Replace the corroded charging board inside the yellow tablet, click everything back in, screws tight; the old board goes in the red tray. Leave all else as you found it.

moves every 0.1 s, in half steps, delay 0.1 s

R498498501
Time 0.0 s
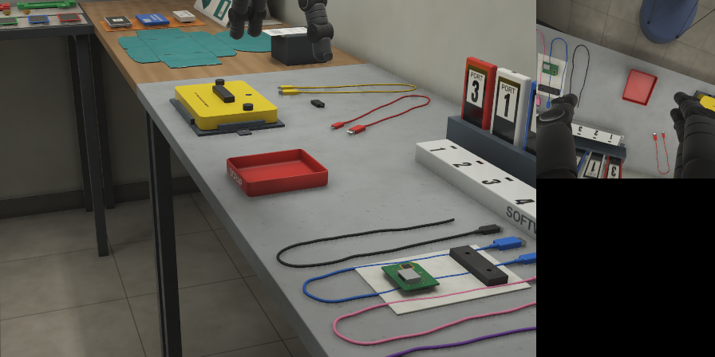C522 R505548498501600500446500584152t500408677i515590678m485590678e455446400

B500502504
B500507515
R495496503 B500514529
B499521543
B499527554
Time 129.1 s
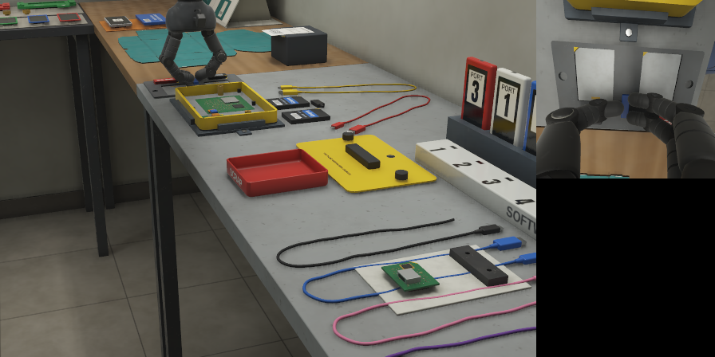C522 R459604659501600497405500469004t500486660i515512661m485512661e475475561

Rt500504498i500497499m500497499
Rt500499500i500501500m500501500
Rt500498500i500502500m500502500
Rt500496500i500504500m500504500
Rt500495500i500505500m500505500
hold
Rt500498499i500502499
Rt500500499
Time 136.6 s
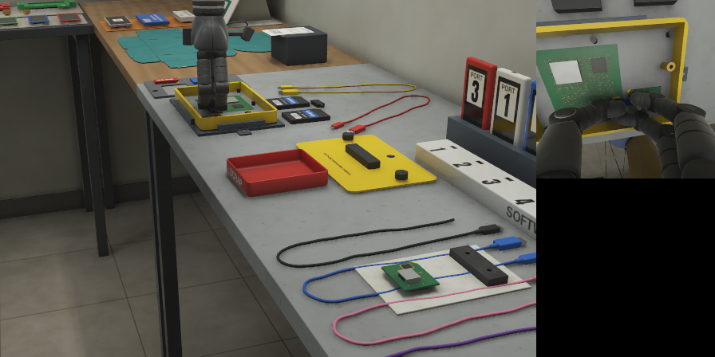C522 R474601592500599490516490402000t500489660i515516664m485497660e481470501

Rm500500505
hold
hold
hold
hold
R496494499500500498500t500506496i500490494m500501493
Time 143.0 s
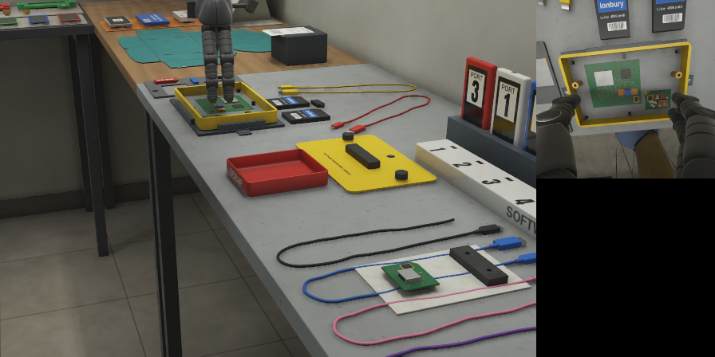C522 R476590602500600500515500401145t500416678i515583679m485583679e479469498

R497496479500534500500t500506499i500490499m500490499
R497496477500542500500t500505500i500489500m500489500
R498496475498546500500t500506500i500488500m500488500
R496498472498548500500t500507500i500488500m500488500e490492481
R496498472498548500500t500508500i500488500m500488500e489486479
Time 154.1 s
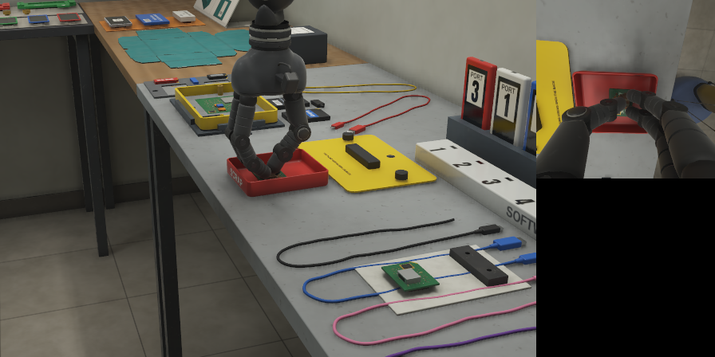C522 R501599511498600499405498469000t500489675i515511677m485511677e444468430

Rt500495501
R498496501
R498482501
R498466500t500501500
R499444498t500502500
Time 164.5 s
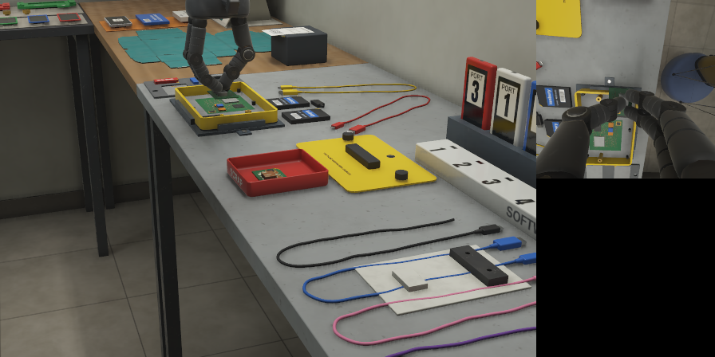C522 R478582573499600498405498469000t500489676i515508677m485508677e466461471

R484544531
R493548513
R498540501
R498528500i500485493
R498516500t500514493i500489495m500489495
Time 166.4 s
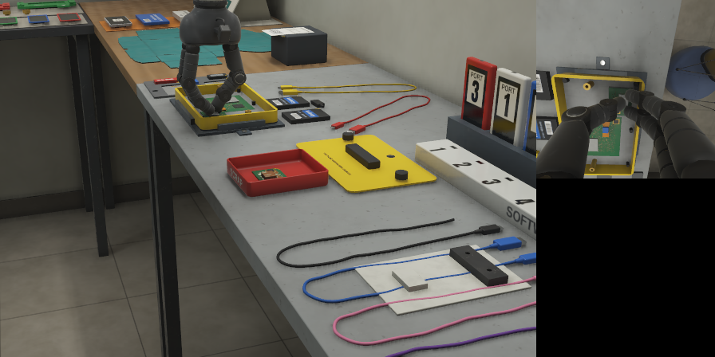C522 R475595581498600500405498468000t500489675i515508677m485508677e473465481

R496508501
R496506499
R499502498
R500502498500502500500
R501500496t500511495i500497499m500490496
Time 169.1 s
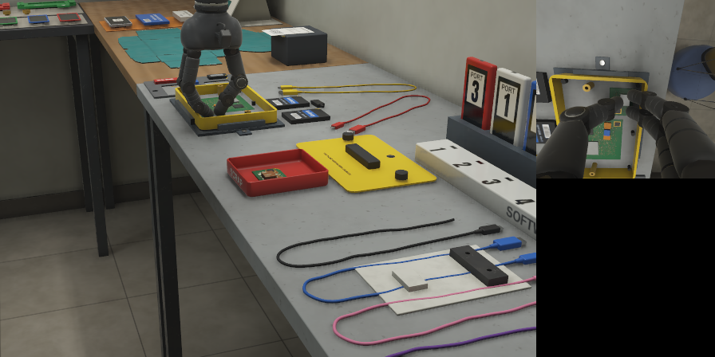C522 R475597581498600500405498469005t500485677i515512677m485512678e474466481

R496466499501500496500i500502501
R498466500i500499499m500498499
R498474500i500498499m500497499
R498486501i500498499
R498492501
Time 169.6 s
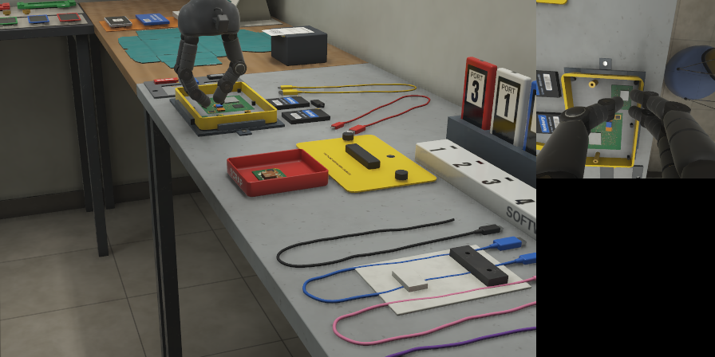C522 R475591581500600500405500469008t500485677i515515679m485516679e471463479

Ri500499500
hold
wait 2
Rt500496501i500503501m500503501
Rt500478506i500522506m500522506
Rt500450507i500548506m500548506
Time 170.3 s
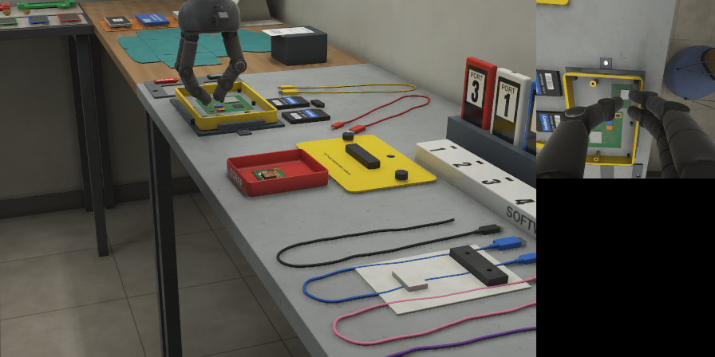C522 R475590581500600500405500469008t500484677i515514678m485514678e470463479

Rt500438501i500558501m500562501
Rt500449494i500554494m500550495
Rt500469492i500534493m500533493
Rt500484494m500516495
Ri500506498
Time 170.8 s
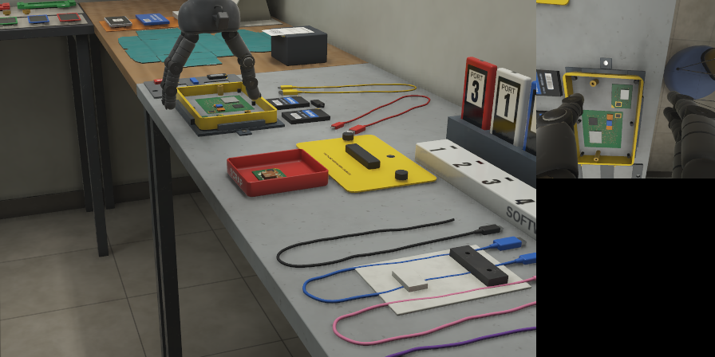C522 R475590581500600500405500469148t500414679i515584680m485583681e470463479

Rt500497499
R498498501500494498500t500509500i500492499m500493499
R499498506500486500500t500513501i500489500m500489500
R497498512500478500500t500512500i500489500m500489500
R498500516500470500500t500509500i500489500m500489500
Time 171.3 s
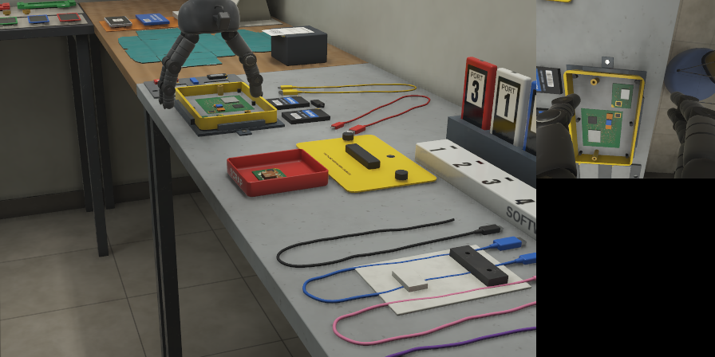C522 R475590582500600500406500465144t500416677i515582679m485583679e470462480

R498500518500464500500t500507500i500489500m500489500
R499500522500458500500t500506500i500490500m500490500
R498500524502454500500t500506499i500489499m500489499
R500500527502452500500t500507500i500489500m500489500
R500500525502452499500t500508500i500489500m500489500
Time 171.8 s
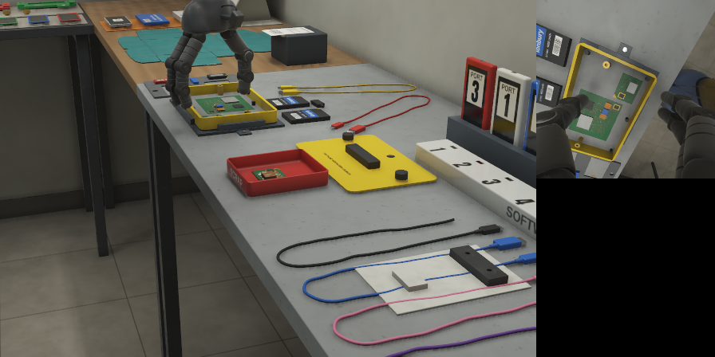C522 R475591587500600499421499439119t500427677i515568678m485568678e470459487

R500500527500452498500t500508500i500488500m500488500
R498500526500450500500t500508500i500488500m500488500
R498502524500452500500t500509500i500488496m500488496
R498502524502452500500t500509500i500488489m500488490
R500500525502452500500t500509499i500487483m500487483
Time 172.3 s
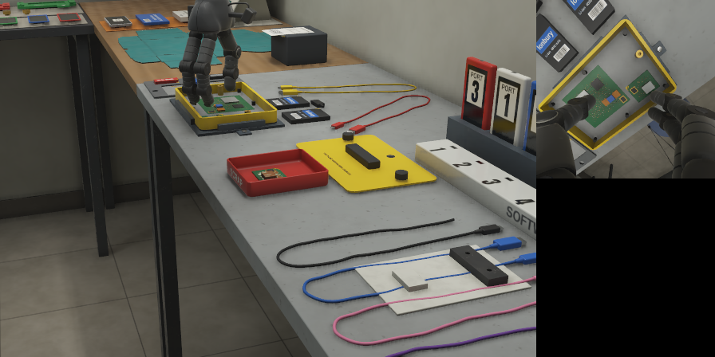C522 R476592594500600499459499409085t500440677i515547677m485548677e469456496

R501500523502454500500t500509499i500489486m500489486
R499504522502458500500t500511492i500490492m500490492
R496508516502462500500t500512488i500490498m500490498
R498512510500464500500t500513484i500488500m500487500
R499512504500470500500t500512489i500489500m500489500
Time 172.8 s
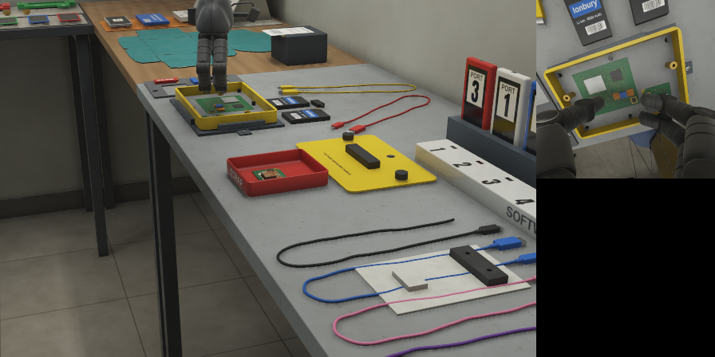C522 R476594600500600500499500400049t500457670i515529660m485529660e469454503

R498510501500478500500t500509494i500495500m500494500
R496510499502486499500t500507499i500496500m500496500
R498508500t500505500m500498500
R498506500500498500500t500505500
Rt500507500
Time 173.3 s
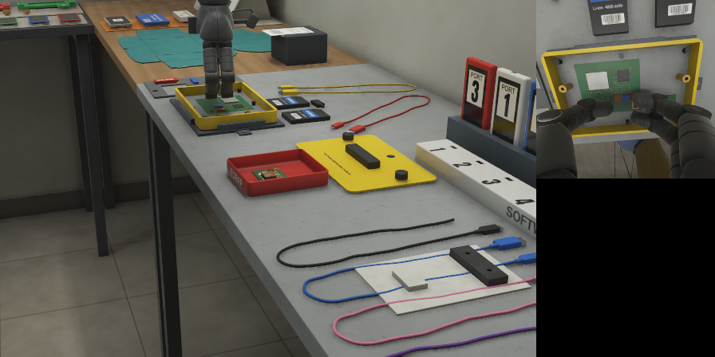C522 R476597601500600500517500401024t500472659i515518660m485518660e469454505

R496500499t500506500
Rt500506500
Rt500501499i500499499m500498499
Rt500504497i500496498m500496498
Rt500501500i500501500m500501500
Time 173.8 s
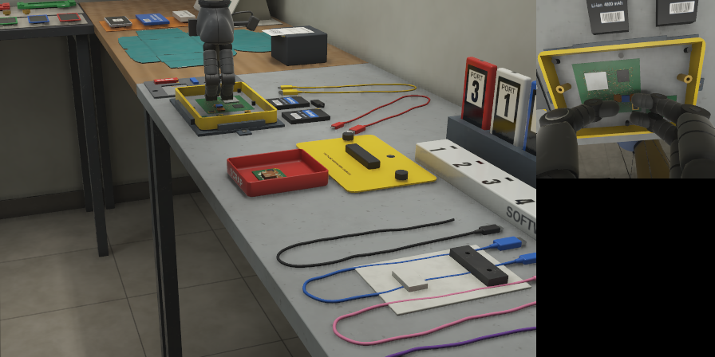C522 R476598601500600500517500401016t500479659i515518660m485518660e470455506

Rt500501501i500501501m500502501
Rm500502501
hold
R498498500
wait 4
R496508501500504500500
R494518501500506500500
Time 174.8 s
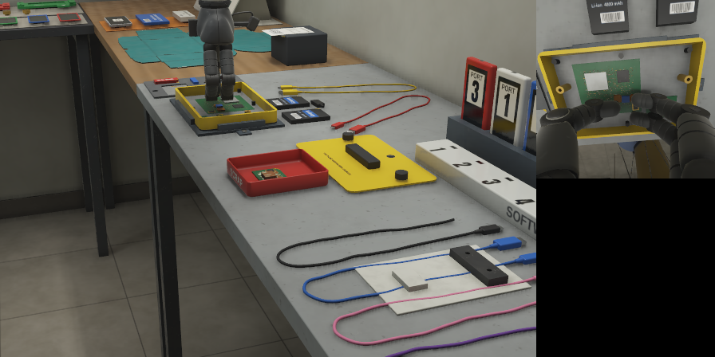C522 R476598601500600500516500401014t500481659i515517660m485517660e470455506

R496520501
R496514499
R497508497
R497502497
hold
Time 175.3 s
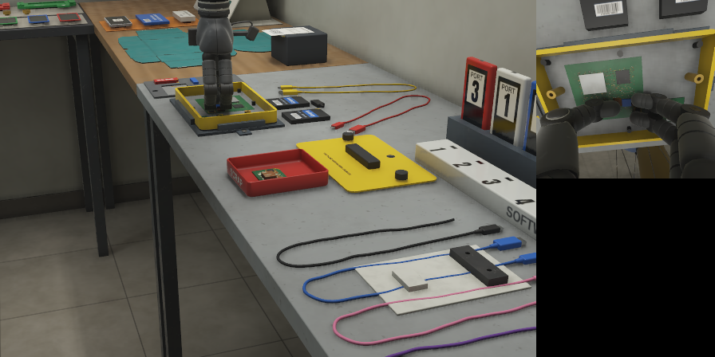C522 R476603601500600500514500401014t500481659i515517660m485517660e472457508

hold
Rt500505500i500495500m500495500
hold
Rt500505500i500495500m500495500
Rt500504500i500495500m500495500
Rt500499500i500500499m500495500
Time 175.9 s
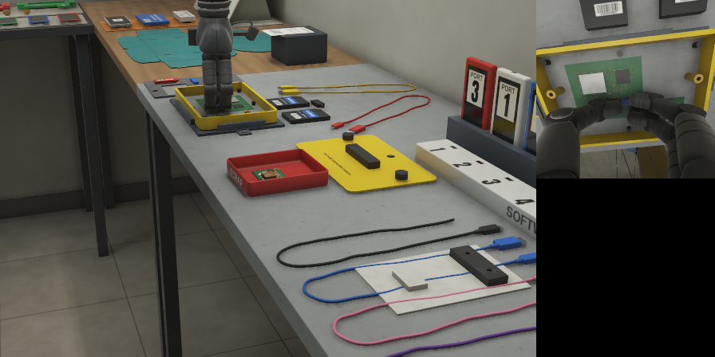C522 R476603601500600500514500401006t500485659i515514661m485512660e472457508

R498500500m500495500
Rt500503498i500496498m500499499
Rt500507497i500494498m500498497
Rt500509495i500492497m500496496
Ri500491496
Rt500509495i500490496
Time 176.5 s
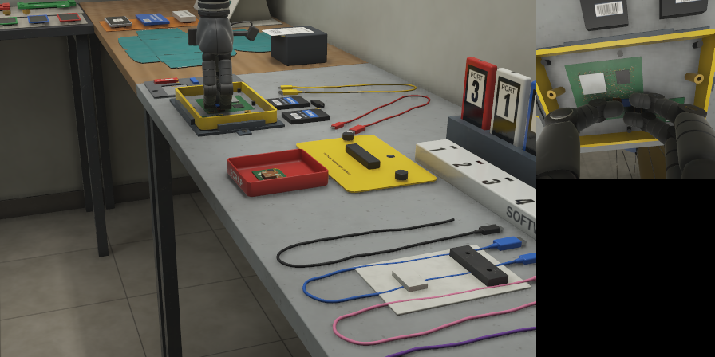C522 R476603601500600500514500401003t500486659i515514660m485507658e472457508

hold
R498496500m500499500
R498494500
R498490500
R496488499t500509495i500488495m500499500
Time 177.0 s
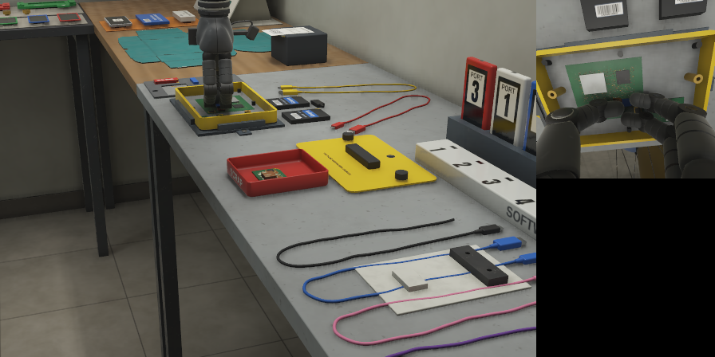C522 R476602601500600500514500401000t500486659i515515661m485504656e471457508

R495488495
R495490488
R494494482
R492496475500498500500
R491498471
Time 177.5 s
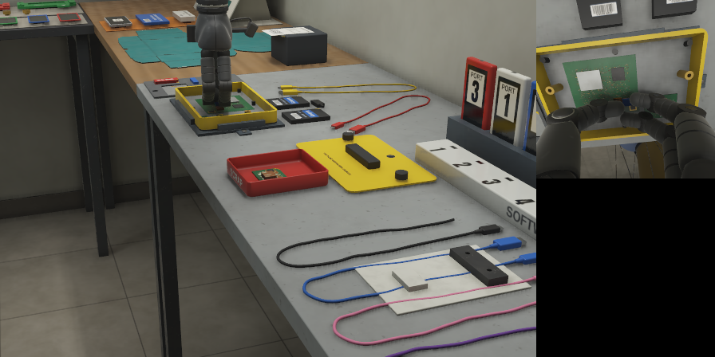C522 R475601599500600500514500401000t500487659i515515662m485503656e471456505

R491498471500498500500
R492498475500496500500
R492496482
R495498488
Rt500509494i500487493m500499500
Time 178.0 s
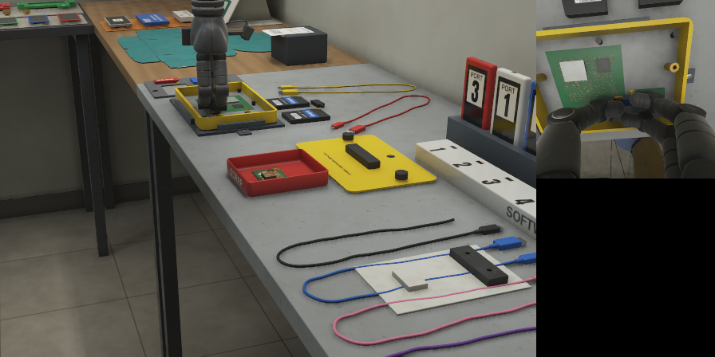C522 R473601592500600500517500401000t500487659i515515662m485503656e471457498

hold
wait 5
R498500500
R499500498500502498500
R499500498
R498500500
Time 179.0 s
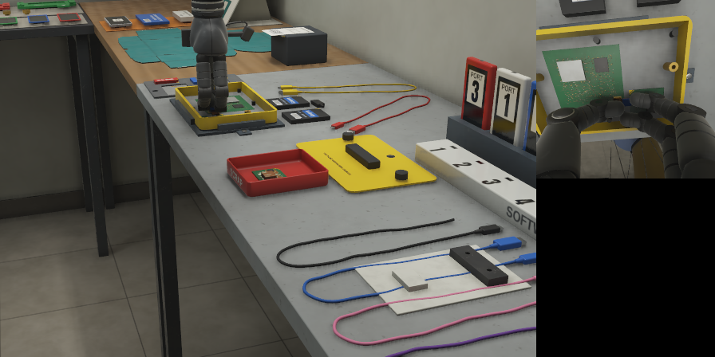C522 R474601592500600500516500401000t500487659i515515662m485502656e471457498

R496502499
R496502499
R496506499
R498512500
R498516500
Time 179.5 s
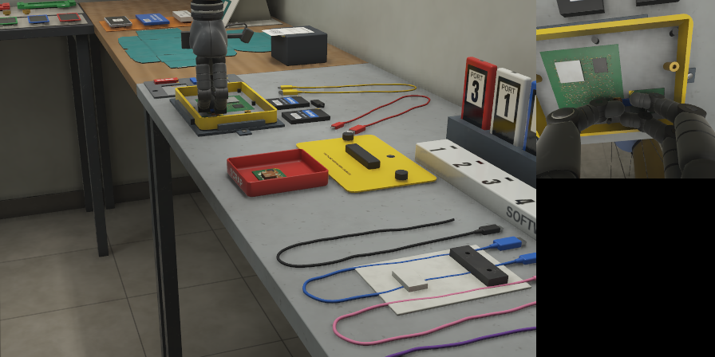C522 R474602592500600500516500401000t500487659i515515661m485502656e471457499

R498518500
Ri500487496
hold
R499508498e504506501
R499500498e501502496
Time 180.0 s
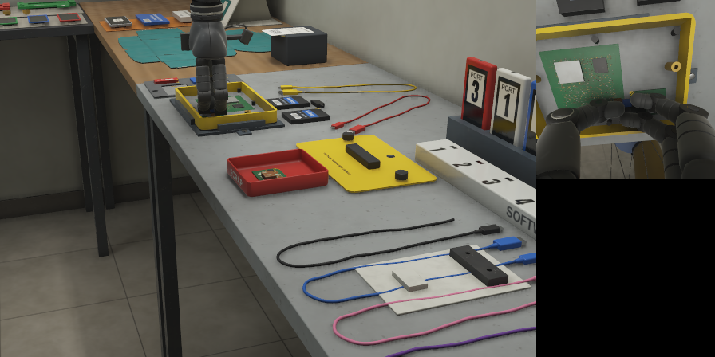C522 R474603592501600500516500401000t500487658i515516660m485502656e471458500

R499494498e501502494
R499490498e502502492
R498490500e501502494
Rt500511493i500488494m500499500e501502496
hold
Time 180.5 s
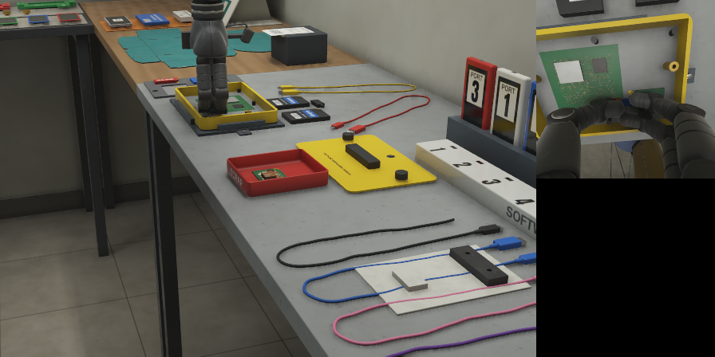C522 R474602592500600500516500401000t500486660i515515662m485502656e471457499

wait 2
R496494499t500506497i500493497
R496496499t500499500i500499500
Rt500498500i500502500m500502500
R496498499t500497500i500503500m500503500
Rt500496500i500505500m500506501
R498496500t500495499i500504499m500512502
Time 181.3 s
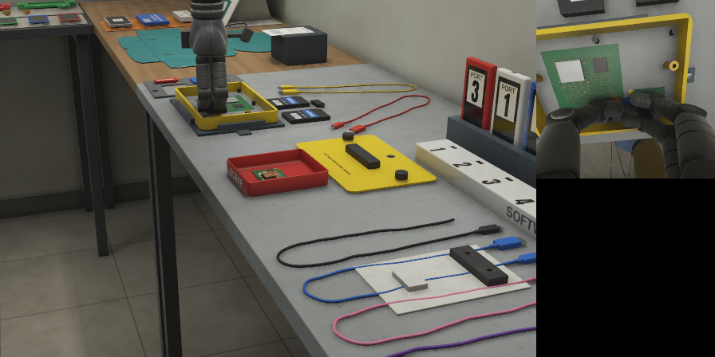C522 R473602592500600500516500401003t500485660i515517663m485504657e470457499

R498486500i500501498m500512503
R498478500t500498499i500499498
R498478500
R498484500m500502501
R498490500
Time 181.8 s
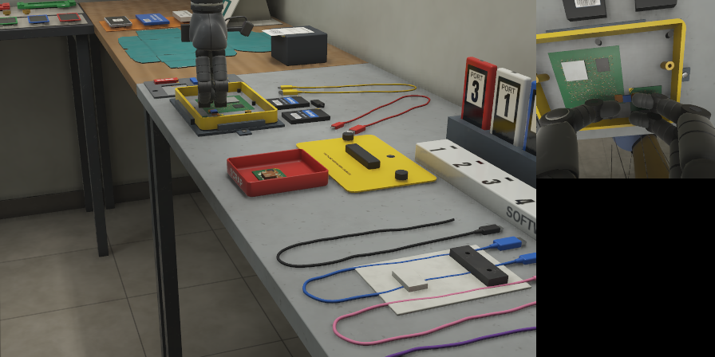C522 R474599592500600500516500401014t500481659i515518661m485516660e469455498

hold
Rm500501500
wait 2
R497482497
R496466501500502500500
R493454519500516500500
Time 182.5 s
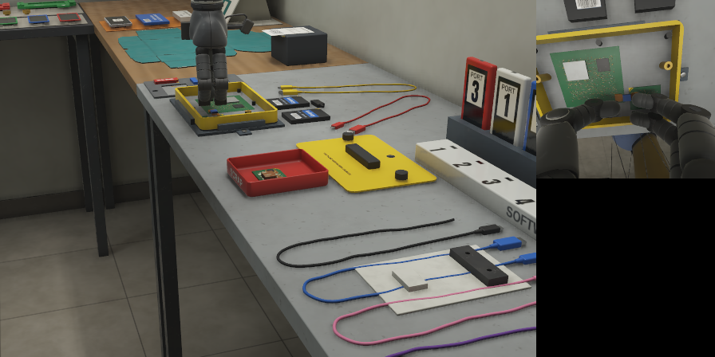C522 R474597592500600500516500401015t500480659i515518660m485518660e468454497

R490456543500530500500
R482472574500546500500
R476490599500556500500
R474498617500564500500
R472498623500566500500
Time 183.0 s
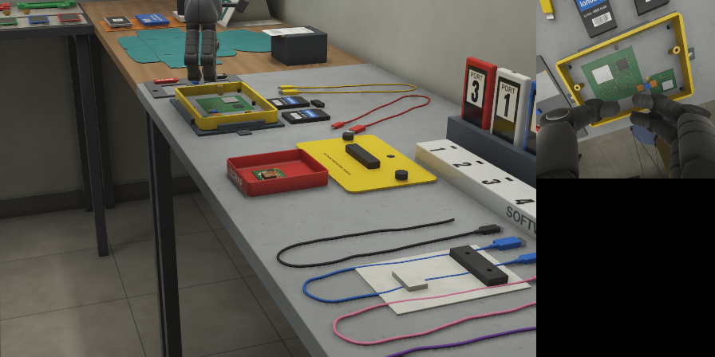C522 R471589603500600500490500400015t500480659i515518660m485518660e466451509

R471496623500566500500
R471496619502564499500
R474498615502564499500e525548594
R476498607502560499500e548578582
R480500594502552500500e551586570
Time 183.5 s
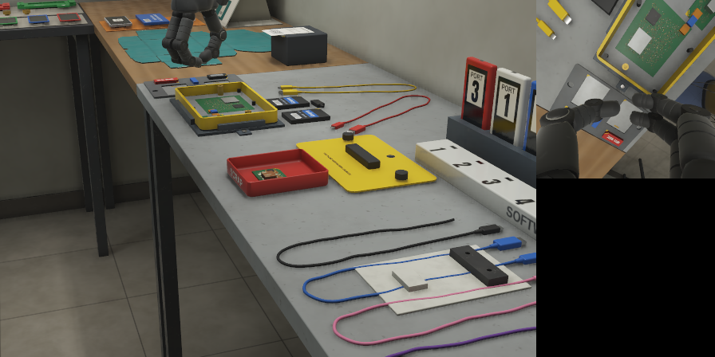C522 R464589638500600499432500426015t500480659i515518660m485518660e467454539

R480502584502546500500e537578567
R483516564502540499500e532572557
R488530542502534499500e522556544
R493538519502528500500e516540527
R497536505502522500500e515532516
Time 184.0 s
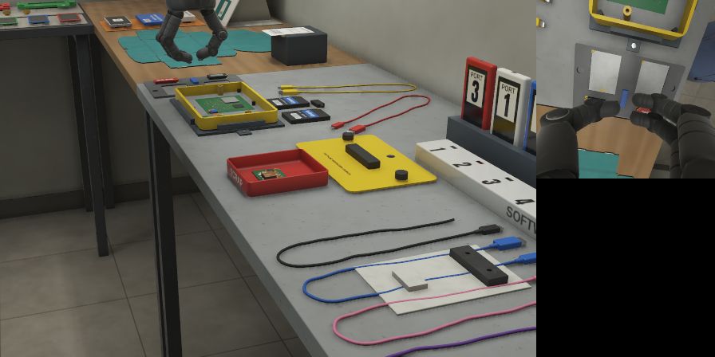C522 R460592657500600500410500457015t500480659i515518660m485518660e475471555

R499528498500512500500e512524509
R499516498
R496508499
hold
hold
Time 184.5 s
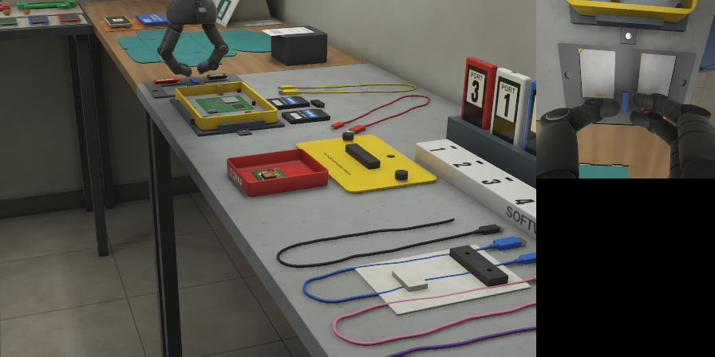C522 R459600659500600500405500469015t500480659i515518660m485518660e477475557

hold
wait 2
R498506500
R500516500
R500518500
R498510500
